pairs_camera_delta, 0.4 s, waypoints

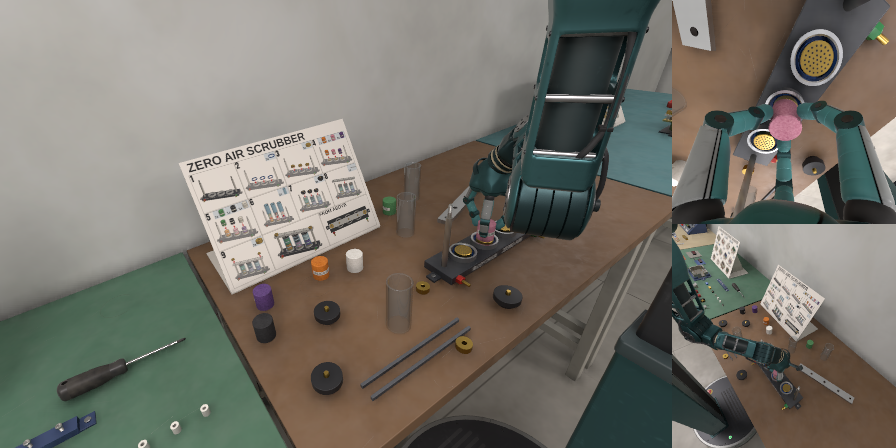R 345 2 824, 8 84 53, 54 41 -73, 35, tips 0 -24 152, 23 13 152, -24 14 152. Base. Camera 1336, -8 -84 -53

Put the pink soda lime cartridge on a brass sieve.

position x=+0 y=+1 z=+0 rotation rx=+0.0 ry=+0.1 rz=+0.3 grip=+12 thumb thumb_x=+0 thumb_y=-8 thumb_z=+0 index index_x=+6 index_y=+4 index_z=+0 middle middle_x=-5 middle_y=+2 middle_z=+0 | base forward=+0 left=+0 turn_left=+0.0
